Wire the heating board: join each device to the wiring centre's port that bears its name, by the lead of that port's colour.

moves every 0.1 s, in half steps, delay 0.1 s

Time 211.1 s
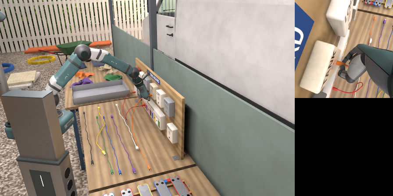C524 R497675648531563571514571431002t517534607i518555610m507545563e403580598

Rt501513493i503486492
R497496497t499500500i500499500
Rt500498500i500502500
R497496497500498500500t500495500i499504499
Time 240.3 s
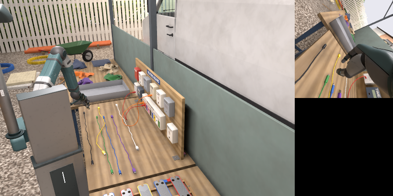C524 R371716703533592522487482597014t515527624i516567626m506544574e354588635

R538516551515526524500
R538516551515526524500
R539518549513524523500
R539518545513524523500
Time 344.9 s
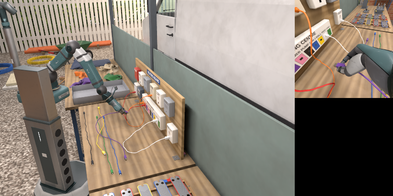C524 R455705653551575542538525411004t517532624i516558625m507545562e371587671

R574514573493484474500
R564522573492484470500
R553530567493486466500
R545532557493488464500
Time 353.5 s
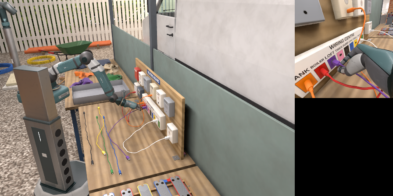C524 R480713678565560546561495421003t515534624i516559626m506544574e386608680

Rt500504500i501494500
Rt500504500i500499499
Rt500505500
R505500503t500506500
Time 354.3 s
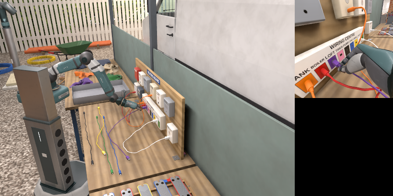C524 R481714679565560547561495421000t514535626i516552626m506544574e387609680

R526498514500498498500m500500497
R529498518m500500497
R527500518500496500500m500500497
R526498522m500500497
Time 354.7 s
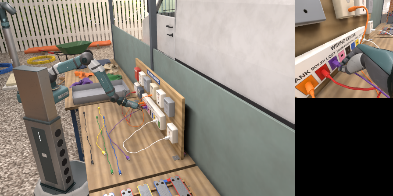C524 R482713679565560547561495421000t513536625i516552626m506544570e387609680

R526498522m500500497
R526500524m500500497
R524502523m500500497
R515502517498498498500
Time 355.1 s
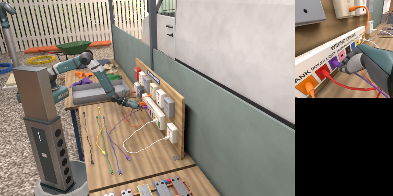C524 R482713679565560547562496421000t513536625i516552626m506544566e387609680

R504500509m500500497
R500500508500500498500m500501498
R499500506m500501498
R498498508
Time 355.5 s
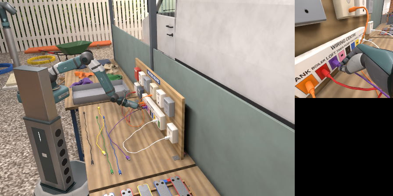C524 R482713679565560547561495421000t514538625i516553626m506544564e387609680

R499498506
hold
R501498504
hold
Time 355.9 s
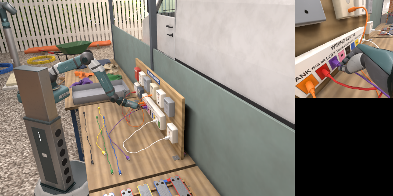C524 R482713679566559547561495421000t514538625i516553626m506545563e387609680

hold
hold
R499498504t504523491i505475489
R497496503t503513495i503487495m500499503
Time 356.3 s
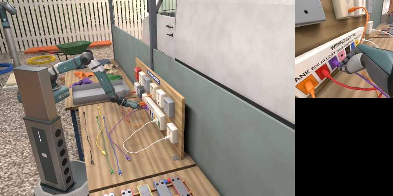C524 R482713679566559547561495421000t514538625i516553626m506545563e387609680

Rt502496499i500505499m500500506
R497496505t501487499i498518500m500498509
R491482502496498501500t500486499i497517498m500499508
R481464494491496504500t500488500i498516499m500500506
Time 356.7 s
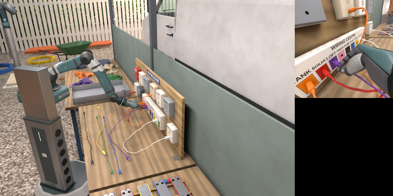C524 R481713679565559547561495421006t515531624i516562626m506543570e386608680

R466454476484496509500t500495500i500505499m500500502
R453452461477494513500i500500501m500501501
R448464446472494517500t500501500
R449480434470494518500i500498500
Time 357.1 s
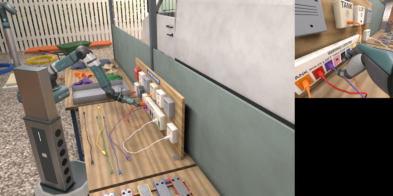C524 R473704673559570540565488425019t515523624i515571625m506543574e381597679

R453498424470494518500
R456510417470494518500
R462518412471494520500
R465522407471494520500
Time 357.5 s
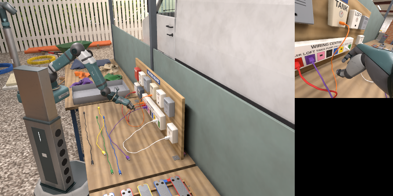C524 R462705654546586523571481432017t515524624i515569625m506544574e374590670

R471524404471494520500
R476526403472492518500
R480528402473492519500
R482528400473492519500
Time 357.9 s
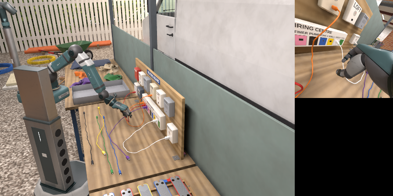C524 R457710636534594508576478439017t515524624i515569625m506544574e373592664

R487526399475490521500
R491526400475490521500
R495526399475488519500
R497524397475488519500
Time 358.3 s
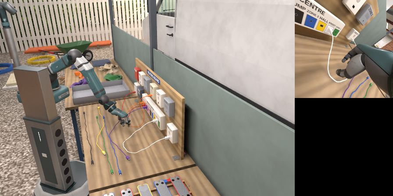C524 R454717612518598491585480451017t515524624i515569625m506544574e373600653

R502522396475486519500
R503522398475486519500
R507522399475484519500
R511520398477482520500
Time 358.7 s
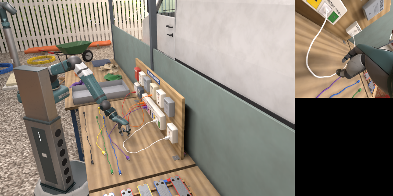C524 R455722590506597476592485464017t515524624i515569625m506544574e374610644

R513522401477482520500
R514524407476480517500
R516528417476480515500
R515530430478480516500
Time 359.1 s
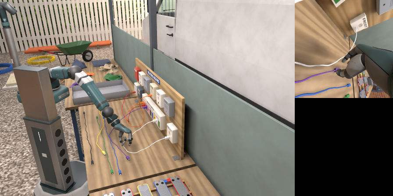C524 R457726571498592462597493477017t515524624i515569625m506544574e374622639

R511536449483482513500
R507536469486486509500
R503524484491492504500
hold
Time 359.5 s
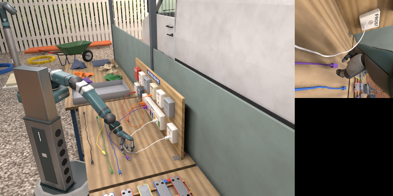C524 R459733561495587451599500489017t515524624i515569625m506544574e374639635

hold
R500500502500500500500
hold
hold
R498516502
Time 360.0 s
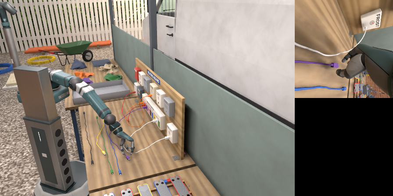C524 R460733561495587450599500490017t515524624i515569625m506544574e374641635

R497530503
R500536502
R502528498
R500518498
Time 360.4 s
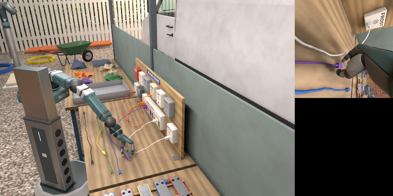C524 R459739561495587451599500490017t515524624i515569625m506544574e374646635

hold
Rt500501500
Rt501506499i501494499m500500499
Rt501508499i501492499m500500497
Rt501507499i501494499
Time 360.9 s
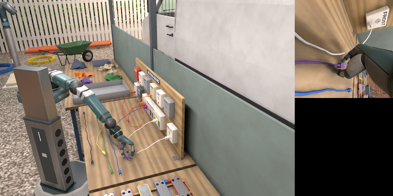C524 R459740561495587450599500490016t515525624i515569625m506544574e374649635

Rt500505499i500496499m500500497
R500498500t500505499i500496499m500500497
R500492500m500500497
R500480500m500500497
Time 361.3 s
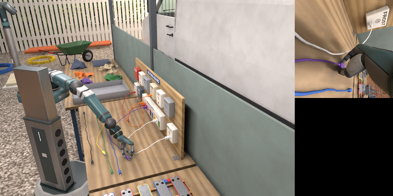C524 R459740561495587450599500490007t515531623i516563624m507544570e374648635

R499466504i500496499m500500497
R496458507m500500497
R494456509t500504499m500500497
R494462507m500500497
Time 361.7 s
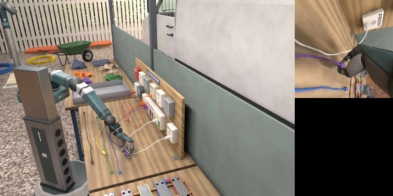C524 R459734562495587450599500490006t515532623i516562624m507544566e374641635

R497478503
R500492502m500501498
hold
hold
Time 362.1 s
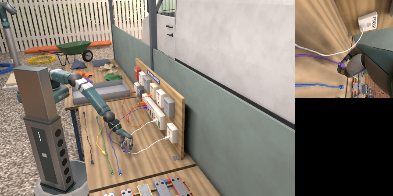C524 R458729563495587450599500490006t516532623i516562624m507544563e374634635

R494472517494490507500
R488446536489480512500
R484446558486474516500t500505499i501495499
R478468575488472518500t500506499i501493499
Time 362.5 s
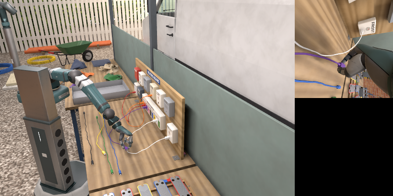C524 R457724566495584447600504497006t516532623i516562624m507545563e374626637

R476488583488470518500t500508498i502491498
R477500587488470516500t500509497i502489497
R479508588488468516500t500511497i502488496
R481514588488468516500t500509498i501490497
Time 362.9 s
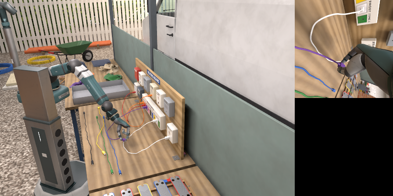C524 R453719583498578438597516517005t516533623i516561624m507545563e374611644

R482518586488468516500t500507498i501492497
R482520584488468516500t500505498i501494498
R486522583489468514500t499502499i500497499
R488524583489468514500
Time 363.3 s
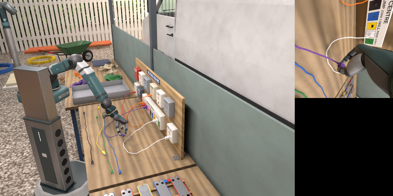C524 R449723601505572431588529537005t516533623i516561624m507545563e375605651

R491524580489468514500t499505499i500495499
R494526578487466514500t500505499i501495499
R496528575487466512500
R501528572489468512500i501494498
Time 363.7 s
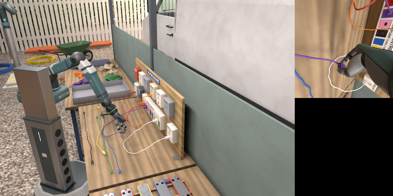C524 R447728619517566427571543556005t515533623i516562625m507545563e379604659

R506530567489468512500
R511530564489468512500
R517530555489468512500t501505499i501495499
R521526543490472510500
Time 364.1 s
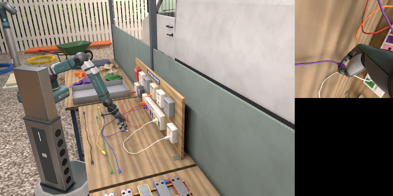C524 R449735633529562427552554566005t515533623i516561624m507545563e383607665

R526522530492478509500
R527516518494484507500
R517508508
Rt500505499i500494498
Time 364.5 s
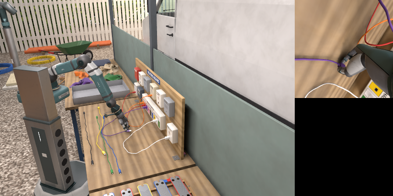C524 R454739638536560429539560570005t515533623i516562625m507545563e385612667

hold
hold
R502500500t500506499
Rt500503499i500497499
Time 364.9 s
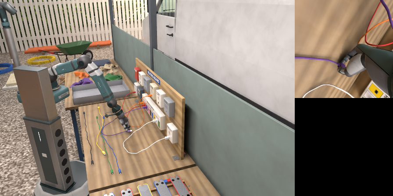C524 R455739638536560429539560570005t515533624i516561624m507545563e385612667

Rt500500499i500501500
Rt500498500i500502500
Rt500496500i500504500
Rt500491500i500508500m500500502
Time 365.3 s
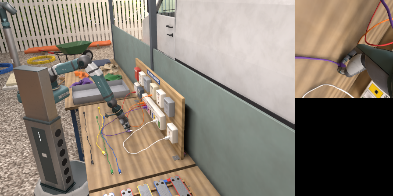C524 R455739638536560429539560570008t515531624i515563625m507545563e385612667

Rt500491501i500510501m500497504
Ri499512501m500498508
Ri499512501m500498508
Ri499513501
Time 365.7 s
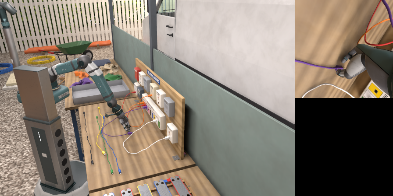C524 R455738638537560429539560570017t515522624i516567624m507543568e385611667

Ri500513502
Ri500513502m499501502
Ri500513502
R498504500i499514501
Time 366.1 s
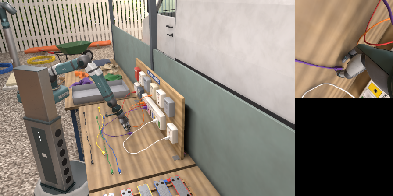C524 R455738638537560429539560570019t515522625i516569625m506543573e385611667

Rm500501502
R498502500i499514501
R500500500
R496492499i500513501
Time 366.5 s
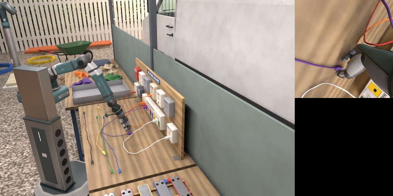C524 R455737638537560429539560570022t515522625i515573625m506544574e385611667

R488478497i500511501
R477462495
R465444491498500500500i500496500
R465450491i500490500
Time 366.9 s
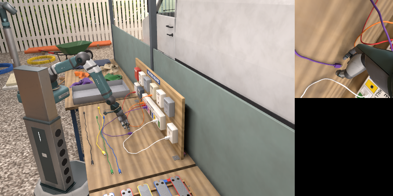C524 R452731638536559428539560570027t515522625i515584626m506544575e383606668

R481474494i500489499
R495494497500500502500
Ri500496499
R500500498
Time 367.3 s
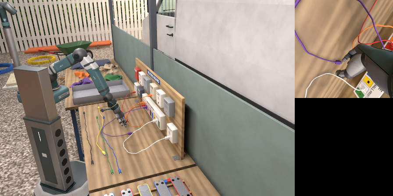C524 R448726637536559428539561569022t515522625i515573625m506544575e379599667

hold
hold
R502498500508514493500t500505500i500496500
R502496500515526487500
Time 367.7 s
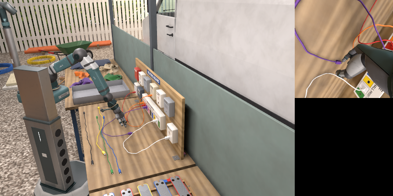C524 R448726637534560428542559569020t515522625i515572625m506544575e379599667

R502496500517530485500t500504500i500496500
R504498501517530485500t500505499i500496499m500500499
R504500501518530483500t500501500i500498500
R502500502520530484500t500506498i500495499
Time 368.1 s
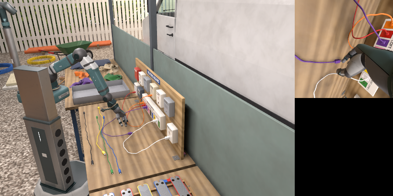C524 R448726637526565429561546565013t515527624i515568625m506544574e379599667

R502500500519530486500t501510497i501491498m500500497
R504500501519530486500t500498500i500501500m500500501
R502502500519530486500m500500501
R502502500520530484500
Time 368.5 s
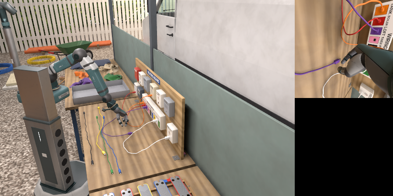C524 R448726637518574435580528553010t515530624i516565625m506544574e379599666

R502502498520528484500
R502502498522528484500
R500502500522528484500
R500502500522528484500
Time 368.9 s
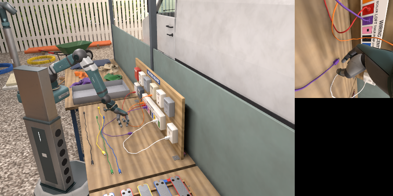C524 R449727637514582444592511538014t515526624i516567625m506544574e379600665

R500502498521526486500
R500502498522526484500
R500502498522526484500
R500502498524526485500
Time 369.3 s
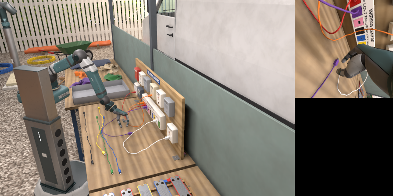C524 R449728637513588455598495519014t515526624i516567625m506544574e379601664

R501502496524526485500
R499502496524526485500
R499502496524526483500
R498502498524526483500
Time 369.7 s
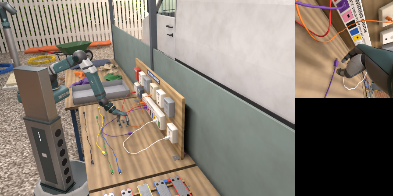C524 R449728637515593467599484500014t515526624i516567625m506544574e379602663

R498504498524524485500
R497504495524524485500
R497502495524524483500
R497502495524524483500
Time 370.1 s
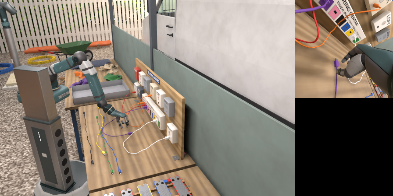C524 R449729637522596480594474479014t515526624i516567625m506544574e380603662

R499502496524524483500
R499504496526524483500
R497504495526524483500
R495504497524522483500
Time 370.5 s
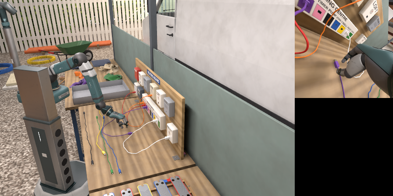C524 R449730636531595493585469457014t515526624i516567625m506544574e380605660

R497504497524522483500
R497504495526522483500
R497504495527522481500
R495506495527522481500
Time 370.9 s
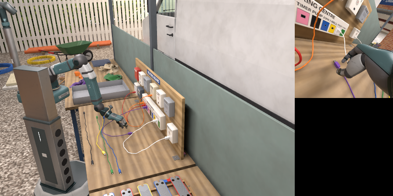C524 R449730636545589506570469436014t515526624i516567625m506544574e381609658

R497506495527522481500
R497504495526520483500
R497506495526520483500
R497506495528520482500
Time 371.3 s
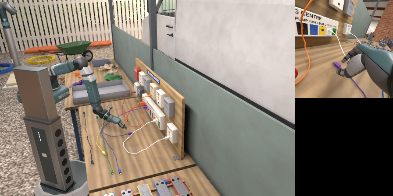C524 R448731636556582514558474422014t515526624i516567625m506544574e381611657

R497506497528520482500
R497508497528518482500
R497508497528518482500
R497510497528518482500
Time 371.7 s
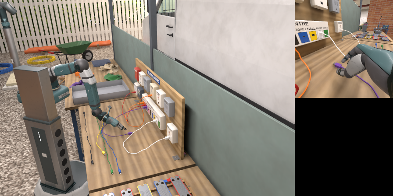C524 R448732635570568522541487410014t515526624i516567625m506544574e383616655

R498510498528518482500
R498512498526516483500
R500508498517510489500
hold
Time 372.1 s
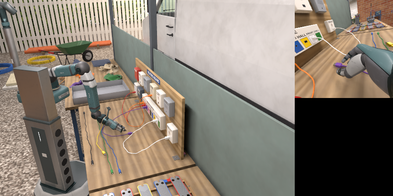C524 R449734635580555525530500405014t515526624i516567625m506544574e384621655

hold
hold
hold
R519506490
R536512483
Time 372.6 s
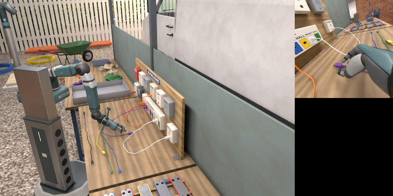C524 R449734635580555525530500405014t515526624i516567625m506544574e384621655

R538520484
R529526490
R518528494
R509526498500500500500
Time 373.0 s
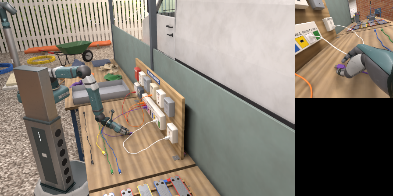C524 R456739632580555525530500405014t515526624i516567625m506544574e385626654

R504514499
hold
Rt499501500
Rt499505499i500497499m500500499
Rt500510498i501493498m500500497
